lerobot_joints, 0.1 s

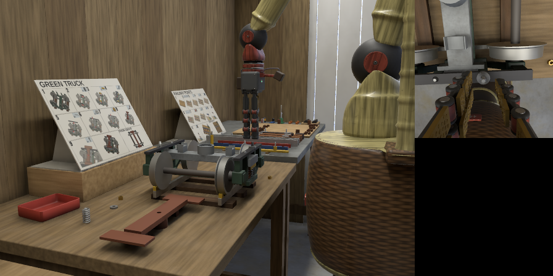R joints 8 -14 39 121 0 34 -7, 371 -45 194, 0 0 -100, -1 -100 0, 32. Torso joints 259. Base. Camera 62 1103 364, 37 -92 -16, -93 -37 -1
{"j1.pos": 7.6, "j2.pos": -14.1, "j3.pos": 39.0, "j4.pos": 121.2, "j5.pos": -0.1, "j6.pos": 34.0, "j7.pos": -7.2, "grip.pos": 24, "t1.pos": 258.9, "forward.pos": 0.0, "left.pos": 0.0, "turn_left.pos": 0.0}

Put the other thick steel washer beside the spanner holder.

{"j1.pos": 7.5, "j2.pos": -12.6, "j3.pos": 40.5, "j4.pos": 120.8, "j5.pos": -0.1, "j6.pos": 31.4, "j7.pos": -7.1, "grip.pos": 24, "t1.pos": 258.9, "forward.pos": 0.0, "left.pos": -0.1, "turn_left.pos": 0.0}
